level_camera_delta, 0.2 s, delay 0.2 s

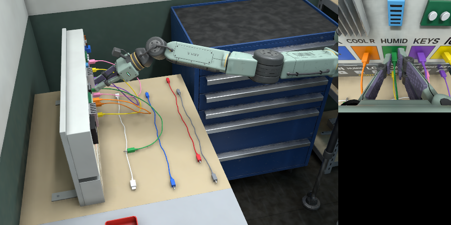R -266 733 1089, -86 49 -14, -17 -3 98, 13. Base. Camera 914, -2 62 78, 100 3 0

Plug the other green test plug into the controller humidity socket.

R501500501500500500510 B500500500
